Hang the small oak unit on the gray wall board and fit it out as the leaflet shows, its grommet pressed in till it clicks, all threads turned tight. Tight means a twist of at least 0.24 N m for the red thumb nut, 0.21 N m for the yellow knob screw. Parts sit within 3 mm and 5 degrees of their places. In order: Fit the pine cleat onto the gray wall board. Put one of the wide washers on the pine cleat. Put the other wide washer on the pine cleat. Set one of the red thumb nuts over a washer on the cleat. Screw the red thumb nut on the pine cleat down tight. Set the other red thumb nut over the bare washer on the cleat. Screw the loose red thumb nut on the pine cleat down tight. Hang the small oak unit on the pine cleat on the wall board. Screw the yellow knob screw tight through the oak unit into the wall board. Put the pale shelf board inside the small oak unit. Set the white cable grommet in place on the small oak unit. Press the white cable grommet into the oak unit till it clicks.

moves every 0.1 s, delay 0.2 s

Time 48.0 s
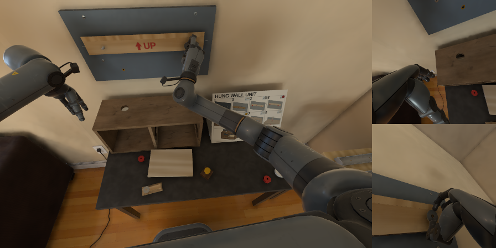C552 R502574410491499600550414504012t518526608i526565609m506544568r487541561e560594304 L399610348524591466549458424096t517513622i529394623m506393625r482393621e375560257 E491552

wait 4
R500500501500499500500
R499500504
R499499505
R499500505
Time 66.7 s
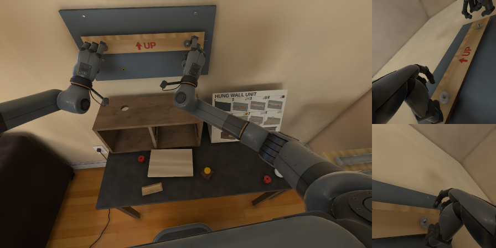C552 R502573404490499600550414504025t518517608i527575609m506544574r487540567e565597302 L416574395491501600450587495025t517482607i527425609m506456574r487460567e382556272 E491552

hold
Rt500500501i500501501
Rt499496506i500506508
Rt499487514i501517515
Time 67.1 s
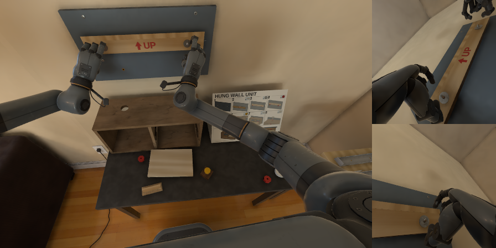C552 R502573403490499600550414504026t518517608i527576609m506544574r487540567e564597301 L416574395491501600450586495025t517482607i527425609m506456574r487460567e382556272 E491552

Rt500475514i502522514 L500500500
Rt500474508i502522506
hold
hold
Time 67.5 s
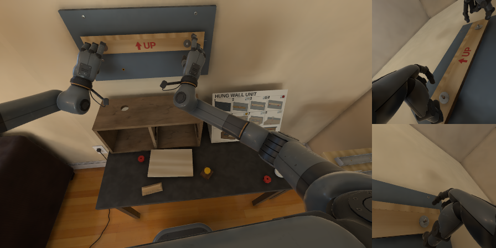C552 R502573403490499600550414504060t517495623i528600625m506544574r487540567e564597301 L416574395491501600450586495025t517482607i527425609m506456574r487460567e382556272 E491552

Ri500502499
hold
R507507495497500500500t500504501i499496501
R522521485490500499500t500510502i499492501
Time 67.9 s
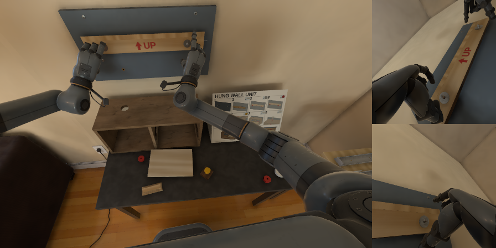C552 R502573403490499600550414504069t517487622i529603624m506544574r487540567e564597301 L416574395491501600450587495025t517482607i527425609m506456574r487460567e382556272 E491552

R533532476485500498500t500510501i499490500
R537536473484500498500t500512501i499493499
R538536473484500498500t500511500e540506467
R536536475484499498500t500511500i500495499
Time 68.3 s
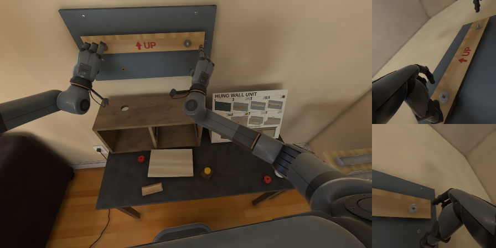C552 R514586395490519598548415521052t517499624i527590626m506544574r487540567e578603290 L416574395492501600450586495025t517482607i527425609m506456574r487460567e382556272 E491552

R534536475483500498500t500511500i499491500
R535535474484501499500t500510500i499490500
R536535474484500499500t500503500i499491500
R536535473484500499500t500502500i500496500e531488469
